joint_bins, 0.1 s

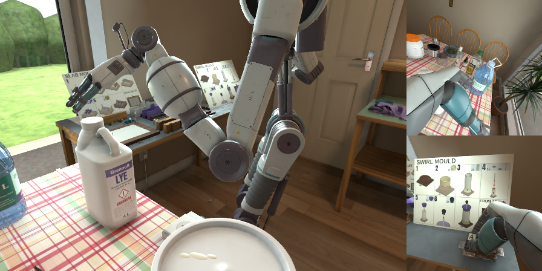R joints -29 33 65 72 92 -69 -30, 139 -853 828, 31 45 -84, 83 -55 1, 6, tips 22 40 154, 24 76 155, 9 56 79. L joints 15 17 -9 135 -20 -105 111, 576 302 1080, 74 -13 -67, -1 -98 18, 119, tips 21 14 152, 30 -130 154, 6 -130 154. Torso joints 568. Base. Camera 43 1050 1304, 19 -90 -40, -98 -21 1

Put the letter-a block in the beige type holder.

128 128 128 127 128 128 128 0 128 128 128 128 128 128 128 128 128 128 128 128 128 128 128 128 255 128 128 128 128 128 128 128 128 128 128 128 128 128
